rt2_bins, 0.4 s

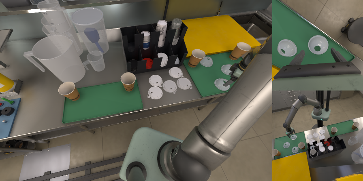R 598 -232 76, 8 -2 -100, -95 31 -8, 92. Base. Head 20 60. Camera -5 173 672, 47 17 -87, 35 -94 0

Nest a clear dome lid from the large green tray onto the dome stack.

0 127 128 120 128 128 124 23 128 128 128 128 128
